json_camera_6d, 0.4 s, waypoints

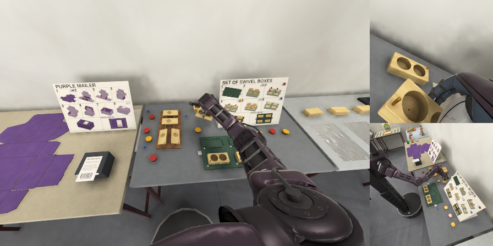R 128 -62 786, 0 65 76, 39 -70 60, 47, tips 13 10 104, 20 69 105, 5 69 105, -9 36 47, -18 35 42. Base. Camera 646, 0 -65 -76
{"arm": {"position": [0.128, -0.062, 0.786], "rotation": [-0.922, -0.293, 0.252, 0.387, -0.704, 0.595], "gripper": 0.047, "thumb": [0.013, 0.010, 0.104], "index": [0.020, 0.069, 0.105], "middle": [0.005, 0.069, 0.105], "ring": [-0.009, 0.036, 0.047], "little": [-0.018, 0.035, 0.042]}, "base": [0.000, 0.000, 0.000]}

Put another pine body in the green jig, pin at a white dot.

{"arm": {"position": [0.204, -0.007, 0.724], "rotation": [-0.981, -0.151, 0.124, 0.195, -0.740, 0.643], "gripper": 0.032, "thumb": [0.014, 0.029, 0.101], "index": [0.020, 0.060, 0.104], "middle": [0.005, 0.060, 0.103], "ring": [-0.009, 0.036, 0.047], "little": [-0.018, 0.035, 0.043]}, "base": [0.000, 0.000, 0.000]}
